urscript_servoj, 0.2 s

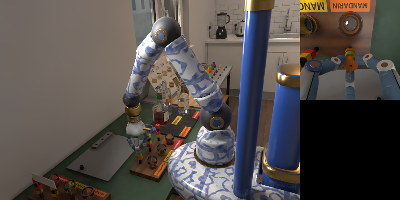R joints -18 22 -17 130 12 29 -68, 402 21 108, 0 0 -100, 49 87 0, 23, tips 0 -18 146, 17 10 147, -18 10 146. Torso joints 535. Base. Camera -103 709 707, 48 -79 -39, -87 -48 -9
servoj([-0.3228, 0.3841, -0.2918, 2.2713, 0.2146, 0.5137, -1.1898])
rq_move(214)
set_thumb([0.000, -0.018, 0.146])
set_index([0.017, 0.010, 0.147])
set_middle([-0.018, 0.010, 0.146])
set_torso([0.535])
set_base([0.000, 0.000, 0.0000])

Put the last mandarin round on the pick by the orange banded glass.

servoj([-0.3035, 0.4182, -0.2704, 2.2776, 0.2355, 0.4708, -1.2082])
rq_move(240)
set_thumb([0.000, -0.013, 0.145])
set_index([0.011, 0.007, 0.144])
set_middle([-0.013, 0.007, 0.144])
set_base([0.000, 0.000, 0.0001])
